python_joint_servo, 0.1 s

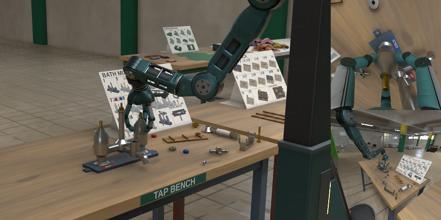R joints -23 25 81 -40 -97 -105, 519 111 970, 1 0 -100, -50 87 0, 44, tips 0 -30 152, 27 15 152, -26 15 152. Torso joints 825. Base. Camera -799 1283 1465, 69 -68 -24, -70 -71 1
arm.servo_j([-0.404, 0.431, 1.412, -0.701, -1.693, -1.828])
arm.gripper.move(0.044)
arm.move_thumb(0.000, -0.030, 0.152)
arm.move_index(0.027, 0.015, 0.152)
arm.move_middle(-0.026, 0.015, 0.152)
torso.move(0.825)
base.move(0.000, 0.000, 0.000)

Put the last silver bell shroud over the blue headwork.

arm.servo_j([-0.404, 0.429, 1.401, -0.701, -1.681, -1.818])
arm.gripper.move(0.030)
arm.move_thumb(0.000, -0.015, 0.147)
arm.move_index(0.010, 0.006, 0.145)
arm.move_middle(-0.008, 0.003, 0.144)
